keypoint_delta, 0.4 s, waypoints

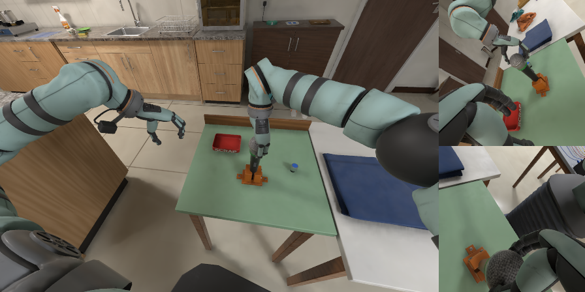R 104 380 361, -2 91 41, 3 41 -91, 50, tips 13 8 105, 19 71 106, 4 71 105. L -154 310 329, 0 100 0, -91 0 -42, 48, tips 12 -9 104, 18 -69 105, 4 -70 105. Base. Camera 583, -4 73 68, 100 5 0

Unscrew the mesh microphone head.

R539499523382507422462495494t499525495i498483498m499491499 L499500500504500502496500498t500500500i500500500m500500500 B500500500
